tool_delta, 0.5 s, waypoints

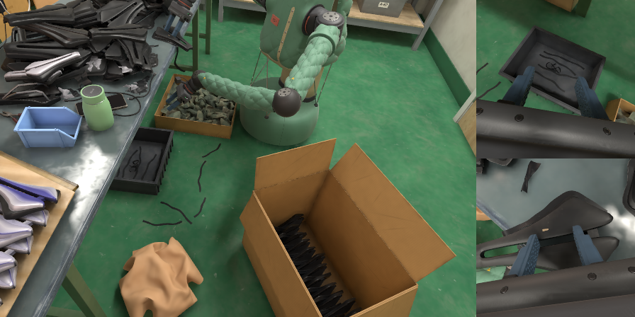R -243 739 1453, -45 79 -41, -68 -1 73, 50. L -250 1064 1322, -73 65 -23, -22 9 97, 60. Camera 1506, 7 73 68, 100 -9 0

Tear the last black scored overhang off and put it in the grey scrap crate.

R499500502500499501499 L540493381488530493500
